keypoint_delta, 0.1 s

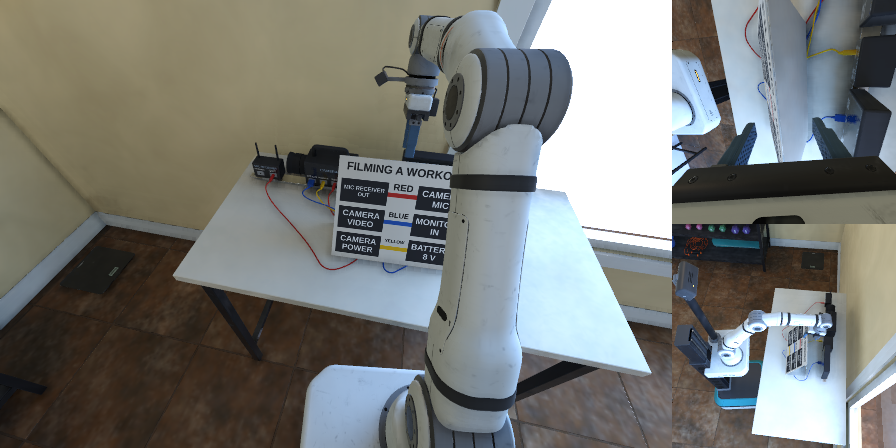R 176 390 594, -6 95 -29, 15 30 94, 70. Base. Camera 1520, 0 75 66, 100 0 0

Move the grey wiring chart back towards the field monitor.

R492476473496506481508506563 B500500500
